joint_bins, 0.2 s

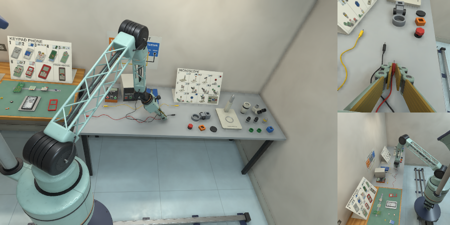R joints 5 60 109 66 -34 164, 859 -244 751, 34 -54 -77, -85 -53 0, 11. Torso joints 149. Base. Camera -311 -485 1940, 72 13 -69, 34 -93 17

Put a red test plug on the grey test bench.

128 120 132 130 133 121 0 128 128 128 128
